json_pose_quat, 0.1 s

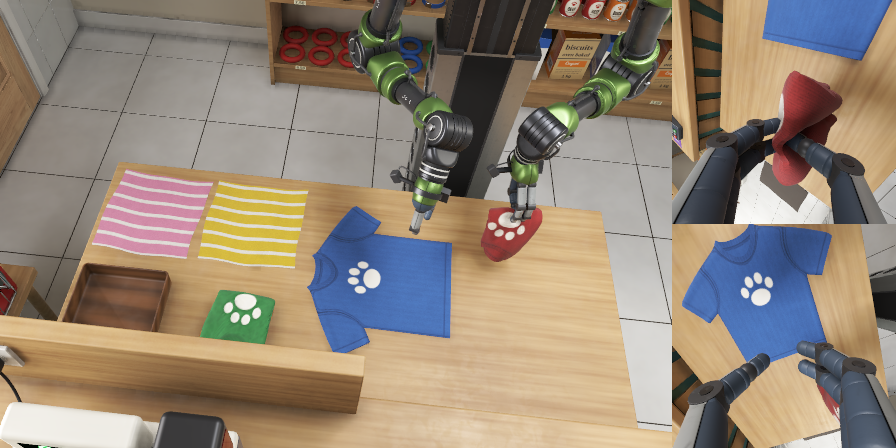R 335 -153 232, 0 0 -100, -94 34 0, 29, tips 0 -24 146, 12 22 147, -12 22 147. L 282 77 208, 49 7 -87, -86 -12 -50, 1, tips 0 8 143, 12 -11 146, -12 -8 145. Base. Camera 1114 -332 1356, -56 0 -83, -6 100 4
{"right": {"position": [0.335, -0.153, 0.232], "rotation": [0.002, 0.573, -0.819, -0.002], "gripper": 0.029, "thumb": [0.000, -0.024, 0.146], "index": [0.012, 0.022, 0.147], "middle": [-0.012, 0.022, 0.147]}, "left": {"position": [0.282, 0.077, 0.208], "rotation": [0.193, -0.729, 0.634, -0.169], "gripper": 0.001, "thumb": [0.000, 0.008, 0.143], "index": [0.012, -0.011, 0.146], "middle": [-0.012, -0.008, 0.145]}, "base": [0.000, 0.000, 0.000]}

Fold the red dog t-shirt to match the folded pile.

{"right": {"position": [0.336, -0.151, 0.232], "rotation": [0.002, 0.574, -0.819, -0.001], "middle": [-0.012, 0.022, 0.146]}, "left": {"position": [0.282, 0.079, 0.208], "rotation": [0.193, -0.730, 0.634, -0.169], "gripper": 0.000, "thumb": [0.000, -0.002, 0.139], "index": [0.012, 0.000, 0.142], "middle": [-0.012, 0.000, 0.142]}}
